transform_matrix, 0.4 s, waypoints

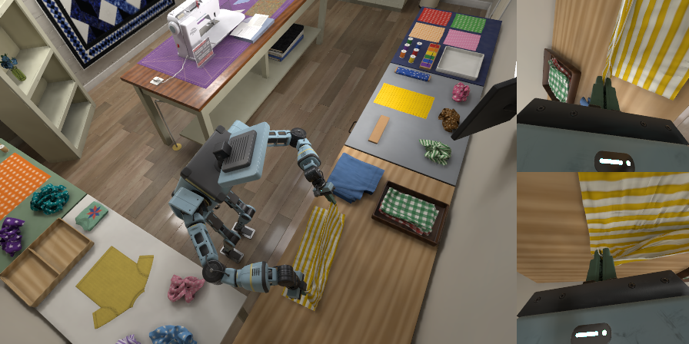R 708 -306 132, 41 8 -91, -25 97 -3, 3. L 658 202 126, 71 -14 -70, -71 -8 -70, 2. Base. Camera 767 -618 1576, -33 46 -82, 87 48 -8
right matrix: -0.876 -0.253 0.412 0.708 -0.240 0.967 0.084 -0.306 -0.419 -0.026 -0.908 0.132; gripper: 0.003
left matrix: -0.040 -0.708 0.705 0.658 -0.987 -0.082 -0.139 0.202 0.156 -0.702 -0.695 0.126; gripper: 0.002
base: 0.000 0.000 0.000

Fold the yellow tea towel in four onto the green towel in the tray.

right matrix: -0.888 -0.301 0.348 0.672 -0.295 0.953 0.071 -0.310 -0.353 -0.040 -0.935 0.105; gripper: 0.000
left matrix: -0.029 -0.704 0.709 0.623 -0.986 -0.096 -0.136 0.200 0.164 -0.703 -0.692 0.100; gripper: 0.000
